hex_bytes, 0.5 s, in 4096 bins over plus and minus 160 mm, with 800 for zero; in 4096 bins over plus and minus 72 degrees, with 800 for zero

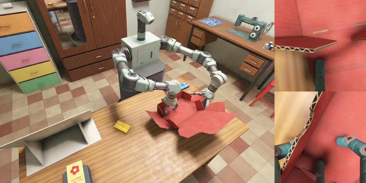R 230 860 663, -1 100 4, 56 4 -83, 62, tips 0 -42 146, 39 20 145, -27 16 145. L 483 860 709, -29 95 -13, -78 -16 60, 137, tips 0 112 126, 96 -56 128, -5 -3 145. Base. Camera 876, 0 71 70, 100 -1 0

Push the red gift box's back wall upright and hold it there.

8048038018008008008B78007ED7FE8198167FF7E88147FE759A187C98088067F00008008008008347F77DC8488537E1800800800
